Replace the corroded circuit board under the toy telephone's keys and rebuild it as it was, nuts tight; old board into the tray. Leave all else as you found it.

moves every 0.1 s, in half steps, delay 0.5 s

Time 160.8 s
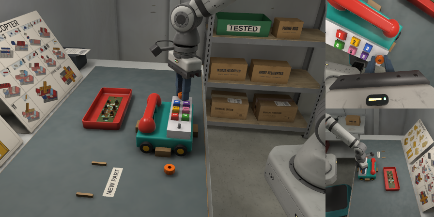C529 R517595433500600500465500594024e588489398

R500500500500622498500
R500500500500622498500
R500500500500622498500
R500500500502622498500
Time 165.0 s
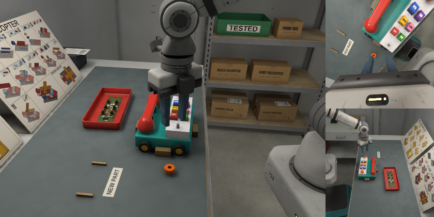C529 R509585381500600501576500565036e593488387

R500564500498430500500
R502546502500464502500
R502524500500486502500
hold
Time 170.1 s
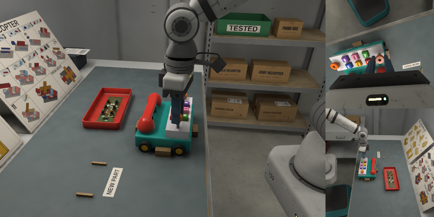C529 R512590393500600500472500404024e593488389

R500504500502594500500
R500504500502618500500
R500504500502624500500
R500504500502624500500
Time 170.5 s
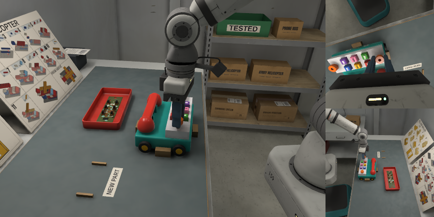C529 R512593393500600500472500404024e592488389

R500504500502622500500
R500504500502622498500
R500504500502624498500
R500504500500624498500
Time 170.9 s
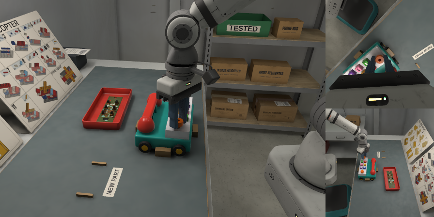C529 R512593393500600500425500434024e591488389

R500504500500624500500
R500504500500624500500
R500504500500624498500
R500504500500624498500
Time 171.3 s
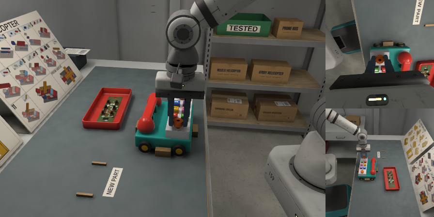C529 R512594393500600500404500528024e592488389

R500504500500624498500
R500504500500624498500
R500504502502624498500
R500504502502624500500
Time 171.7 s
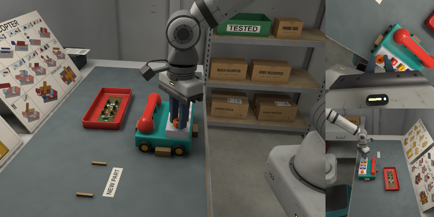C529 R512594393499600500462500592024e592488389

R500504502502622500500
R500504502500622500500
R500504502500624500500
R500504502502624498500
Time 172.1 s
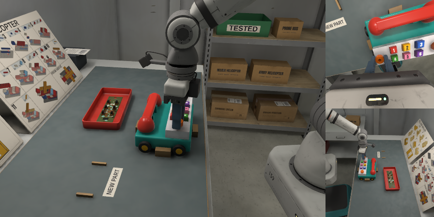C529 R512594393500600500548500587024e591488389

R500504502502624498500
R500504500502624498500
R500504500500624500500
R500504500500624500500
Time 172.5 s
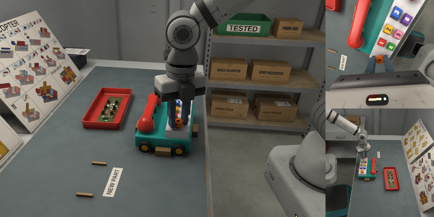C529 R512594393499600500598501518024e592488389

R500504500500616498500
R500504500500574498500
hold
R500502500500506500500
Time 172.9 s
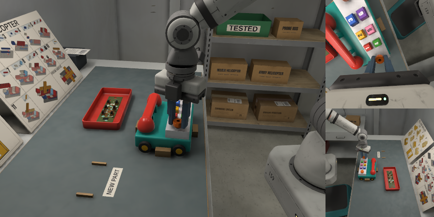C529 R512594393500600500575500434024e591488389

hold
hold
R500502500500500500510
R500502500500500500507
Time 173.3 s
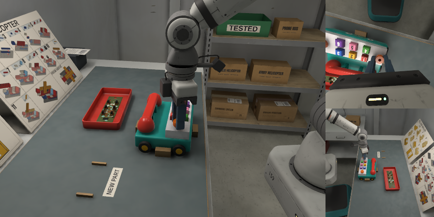C529 R512594393500600500521500402024e591488389

hold
hold
R500500500500492500500
R500500500500450500500
R500498500500406500500
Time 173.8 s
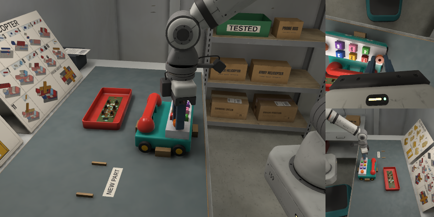C529 R512594393500600500518500402024e592488389

R500498500500382500500
R500498500500378500500
R500500500500378500500
R500500500498378500500
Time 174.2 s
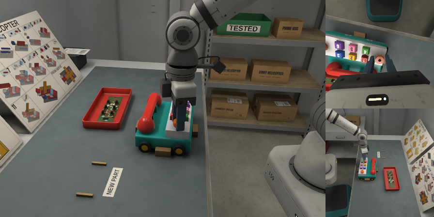C529 R512594393500600500520500402031e591488389

R500500500498378500500
R500500500500378500500
R500500500500378500500
R500500500498378500500
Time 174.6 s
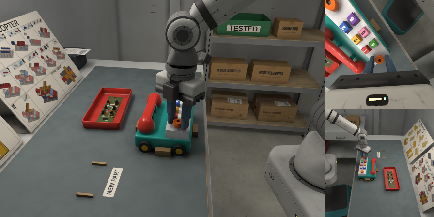C529 R512594393500600500589500454031e591488389

R500500502498378500500
R500500500500378500500
R500498500500378500500
R500498500500378500500
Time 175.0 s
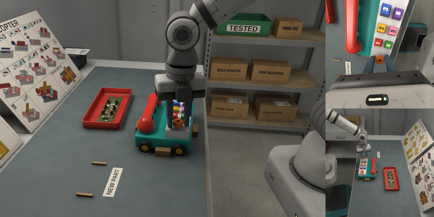C529 R512594393500600500595500530031e591488389

R500500500500378500500
R500500500500378500500
R500500500498378500500
R500500500498378500500
